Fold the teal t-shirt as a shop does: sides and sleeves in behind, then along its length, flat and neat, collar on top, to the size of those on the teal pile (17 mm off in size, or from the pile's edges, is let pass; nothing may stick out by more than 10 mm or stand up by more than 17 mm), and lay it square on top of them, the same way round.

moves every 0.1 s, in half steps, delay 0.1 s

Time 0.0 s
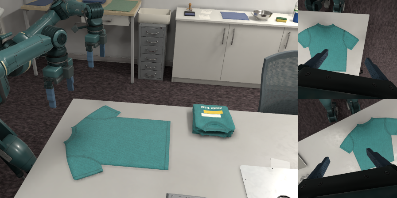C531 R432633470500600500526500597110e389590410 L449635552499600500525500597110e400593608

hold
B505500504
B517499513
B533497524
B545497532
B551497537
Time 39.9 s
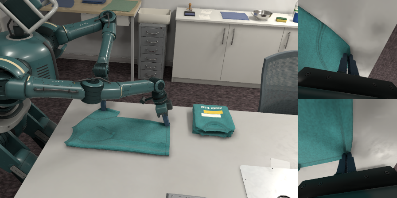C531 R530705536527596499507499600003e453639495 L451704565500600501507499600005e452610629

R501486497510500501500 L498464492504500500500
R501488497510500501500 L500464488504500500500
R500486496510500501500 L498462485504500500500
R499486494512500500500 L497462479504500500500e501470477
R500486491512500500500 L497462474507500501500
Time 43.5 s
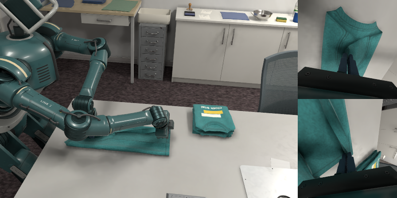C531 R528702519525577558506439579003e447651457 L446702508503594534507466594005e451622559

R501502502
hold
hold
hold
L500500504496500500500
L501500506489500501500
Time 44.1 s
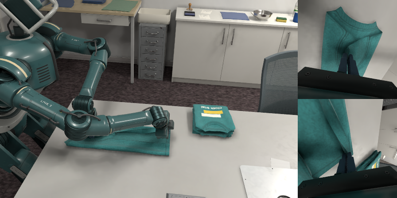C531 R528702519525577558506439579003e447651457 L446702508503594534507466594005e451622560

L502500508485500502500
R500500500502500499510 L501498506487500501512
R501498502502500499507 L500498504488500500500
R500496504500500500508 L499498503489500501520
R499494507 L502498503487500501500
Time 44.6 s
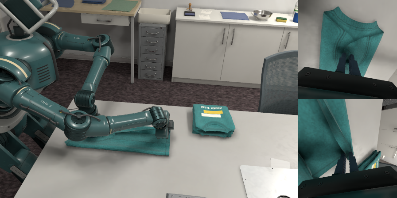C531 R529702519525577559506438579012e447651457 L446702510502597522508478597020e455621568

R499496507500500500508 L502498503485500502511
R501496506 L502498503487500501500
R502496503498500501500 L501498502489500501500
R500498491489500501500 L501500490492500502500
R497502479478500501500 L502504478494500501500
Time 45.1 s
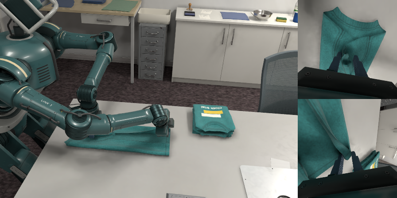C531 R529701520525578557506440580024e447650458 L447701510501599511508489599036e457620574

R498504471473500501500 L500506472493500499500
R498504471471500502500 L499506470493500499500
R499504473471500502500 L500506472494500501500
R499504473473500501500 L501504474494500501500
R498506476476500502500 L500504475
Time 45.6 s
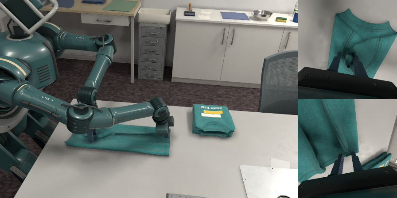C531 R528702513523590536507462592024e449643459 L447703503500600505508495600036e456623571

R497504483478500501500 L499504478497500499500
R498504485478500501500 L499504478496500500500
R499504487478500501500 L499502478
R498504485479502503500 L500504479497500499500
R499502487480500502500 L498504480497500499500
